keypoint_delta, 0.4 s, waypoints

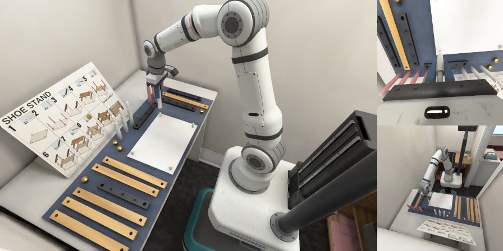R -109 547 693, 0 100 0, -37 0 -93, 18. Base. Camera 1572, 4 74 67, 100 -6 0

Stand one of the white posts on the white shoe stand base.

R501521499495500495501500509 B500500500
